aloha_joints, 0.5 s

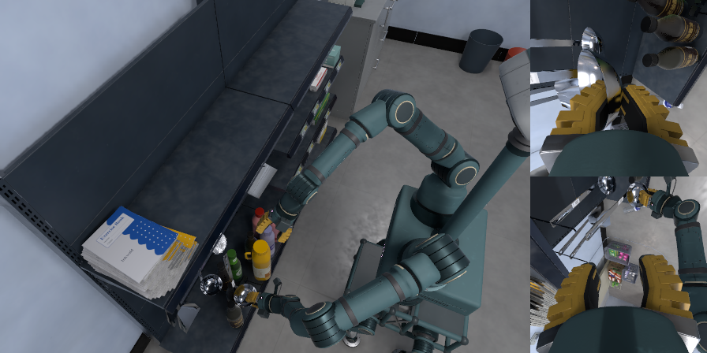R joints -35 52 15 85 139 -35 147, 529 270 1030, 32 37 -87, -90 -17 -41, 47. L joints 52 82 16 90 -29 -42 54, 580 354 583, 82 2 -57, -57 -1 -82, 2. Torso joints 79. Camera 311 744 1974, 27 -56 -79, -91 -41 -2
[0.903, 1.428, 0.278, 1.565, -0.499, -0.737, 0.948, 0.03, -0.603, 0.900, 0.265, 1.484, 2.418, -0.606, 2.574, 0.54, 0.079]

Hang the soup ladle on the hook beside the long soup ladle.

[0.856, 1.472, 0.306, 1.423, -0.491, -0.643, 0.977, 0.00, -0.603, 0.900, 0.265, 1.485, 2.418, -0.605, 2.573, 0.52, 0.079]
